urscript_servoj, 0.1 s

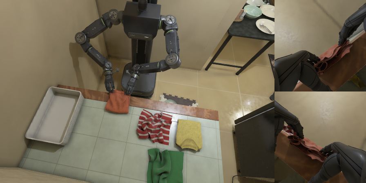R joints 53 57 -91 112 -46 -42 124, 551 -152 853, 65 34 -68, 70 10 71, 81, tips 13 -9 104, 18 87 105, 4 88 105, -10 88 102, -23 87 86. L joints 79 16 -120 103 -17 -80 122, 557 -37 858, 68 -19 -71, -70 10 -70, 81, tips 13 9 104, 18 -87 105, 3 -87 105, -11 -88 102, -24 -86 87. Torso joints 677. Base. Camera 1088 97 1909, -46 -5 -89, -15 99 2
servoj([0.9244, 1.0030, -1.5841, 1.9586, -0.7965, -0.7409, 2.1653]) # right
rq_move(0) # right
set_thumb([0.013, -0.009, 0.104]) # right
set_index([0.018, 0.087, 0.105]) # right
set_middle([0.004, 0.088, 0.105]) # right
set_ring([-0.010, 0.088, 0.102]) # right
set_little([-0.023, 0.087, 0.086]) # right
servoj([1.3750, 0.2787, -2.0950, 1.7942, -0.2902, -1.3960, 2.1292]) # left
rq_move(0) # left
set_thumb([0.013, 0.009, 0.104]) # left
set_index([0.018, -0.087, 0.105]) # left
set_middle([0.003, -0.087, 0.105]) # left
set_ring([-0.011, -0.088, 0.102]) # left
set_little([-0.024, -0.086, 0.087]) # left
set_torso([0.677])
set_base([0.000, 0.000, 0.0000])

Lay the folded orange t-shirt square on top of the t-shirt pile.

servoj([0.8278, 0.9571, -1.5487, 1.8689, -1.0905, -0.8162, 2.3604]) # right
set_ring([-0.010, 0.087, 0.102]) # right
set_little([-0.023, 0.087, 0.087]) # right
servoj([1.2130, 0.2907, -2.0099, 1.7071, -0.5381, -1.4342, 2.0931]) # left
rq_move(2) # left
